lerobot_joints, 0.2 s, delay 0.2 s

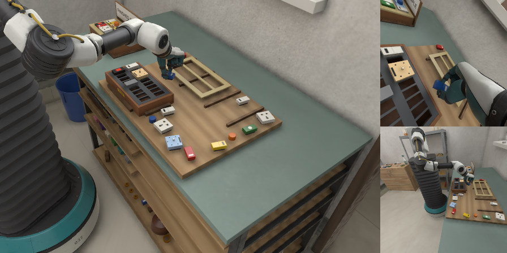R joints -11 55 95 59 -43 -9, 416 -491 104, 5 -2 -100, 98 19 4, 9, tips 15 30 124, 17 62 125, 6 44 63, -11 43 56, -22 42 51. Torso joints 438. Base. Camera -371 -1087 743, 63 39 -67, 56 -83 4
{"j1.pos": -10.8, "j2.pos": 55.3, "j3.pos": 95.1, "j4.pos": 58.6, "j5.pos": -42.6, "j6.pos": -9.4, "grip.pos": 9, "thumb_x.pos": 15.5, "thumb_y.pos": 29.6, "thumb_z.pos": 124.1, "index_x.pos": 16.8, "index_y.pos": 61.7, "index_z.pos": 125.0, "middle_x.pos": 6.4, "middle_y.pos": 44.5, "middle_z.pos": 62.9, "ring_x.pos": -10.5, "ring_y.pos": 42.6, "ring_z.pos": 55.8, "little_x.pos": -22.2, "little_y.pos": 42.2, "little_z.pos": 50.8, "t1.pos": 438.2, "forward.pos": 0.0, "left.pos": 0.0, "turn_left.pos": 0.0}

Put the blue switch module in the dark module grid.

{"j1.pos": -14.7, "j2.pos": 52.0, "j3.pos": 100.7, "j4.pos": 35.9, "j5.pos": -43.3, "j6.pos": 17.8, "grip.pos": 0, "thumb_x.pos": 17.9, "thumb_y.pos": 48.6, "thumb_z.pos": 118.1, "index_x.pos": 18.9, "index_y.pos": 43.9, "index_z.pos": 118.0, "middle_x.pos": 6.4, "middle_y.pos": 44.5, "middle_z.pos": 62.9, "ring_x.pos": -10.8, "ring_y.pos": 42.9, "ring_z.pos": 55.5, "little_x.pos": -21.8, "little_y.pos": 42.2, "little_z.pos": 50.8, "t1.pos": 438.2, "forward.pos": 0.0, "left.pos": -0.1, "turn_left.pos": 0.0}
